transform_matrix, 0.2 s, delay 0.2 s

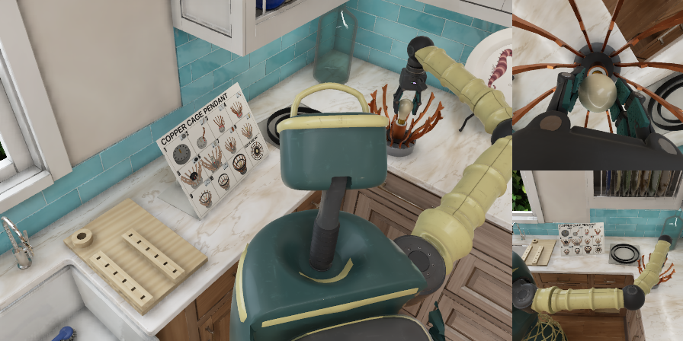R 818 -638 181, -1 1 -100, 35 94 0, 52. Base. Camera -444 258 1143, 72 -19 -66, -24 -97 1
matrix: -0.937 0.350 -0.014 0.818 0.350 0.937 0.007 -0.638 0.016 0.002 -1.000 0.181; gripper: 0.052
base: 0.000 0.000 0.000

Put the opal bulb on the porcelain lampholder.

matrix: -0.937 0.350 -0.014 0.818 0.350 0.937 0.007 -0.638 0.016 0.002 -1.000 0.173; gripper: 0.049
